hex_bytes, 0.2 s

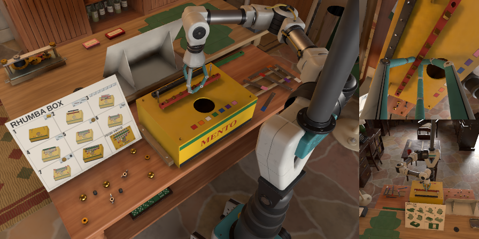R 57 823 881, -1 100 -1, 60 0 -80, 11, tips 0 -17 199, 5 8 197, -4 8 197. Base. Camera 1759, 0 76 66, 100 0 0

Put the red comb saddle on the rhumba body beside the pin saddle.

8037FB85E800800800FFF800800800800800800800800800800800800
